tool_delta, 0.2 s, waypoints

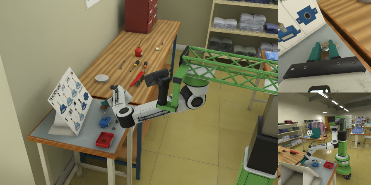R -215 1130 1613, -67 54 51, 60 0 80, 28. Base. Camera 1171, 1 54 84, 100 -3 0

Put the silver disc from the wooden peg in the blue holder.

R505500496501500500490 B500500500
